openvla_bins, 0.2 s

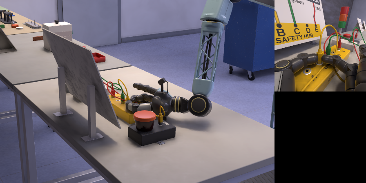R -35 39 1694, -96 -5 27, 28 -32 91, 7, tips 0 -18 158, 30 109 169, 0 13 160, -30 107 170. Camera 647, 0 -95 -33

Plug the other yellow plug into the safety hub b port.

128 128 128 128 128 128 50 128 122 129 128 132 125 128 136 130 128 134 123
